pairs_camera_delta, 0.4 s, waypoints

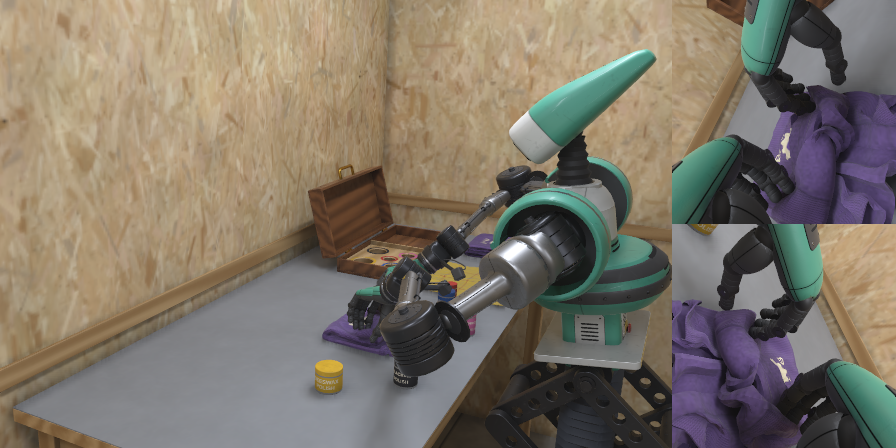R 137 210 1686, -23 87 44, -95 -9 -31, 31, tips 15 24 124, 21 70 125, 4 70 125, -13 67 121, -28 71 110. L 77 242 1573, -30 91 30, 32 39 -86, 31, tips 15 -24 125, 21 -70 125, 4 -70 125, -13 -67 121, -28 -71 110. Base. Camera 690, 2 -96 -26

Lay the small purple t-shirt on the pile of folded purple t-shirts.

R: position x=+2 y=-3 z=-1 grip=+2 thumb thumb_x=+0 thumb_y=-1 thumb_z=+0 index index_x=+0 index_y=+2 index_z=+0 middle middle_x=+0 middle_y=+2 middle_z=+0 ring ring_x=+0 ring_y=+5 ring_z=+0 little little_x=+1 little_y=+3 little_z=-1 | L: position x=+2 y=-2 z=-1 grip=+1 thumb thumb_x=+0 thumb_y=+1 thumb_z=+0 index index_x=+0 index_y=-1 index_z=+0 middle middle_x=+0 middle_y=-2 middle_z=+0 ring ring_x=+0 ring_y=-5 ring_z=+0 little little_x=+1 little_y=-3 little_z=-1 | base forward=+0 left=+0 turn_left=+0.0
